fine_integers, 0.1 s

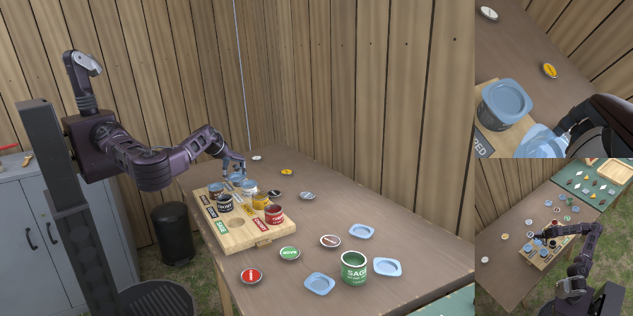R 395 -341 920, 1 1 -100, 100 -9 1, 39, tips 12 4 104, 12 73 105, 5 37 60, -8 34 54, -17 33 48. Base. Camera -158 -1182 1374, 52 77 -36, 79 -59 -12
39466,-34082,91995,-23230,-21145,-171,3860,1246,353,10440,1227,7288,10530,516,3658,5997,-813,3393,5388,-1747,3298,4841,0,0,0

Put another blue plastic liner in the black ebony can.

34438,-36885,91893,-24298,-19864,-5,3577,1254,519,10448,1241,7112,10535,514,3655,6031,-819,3403,5436,-1720,3299,4825,2,5,0
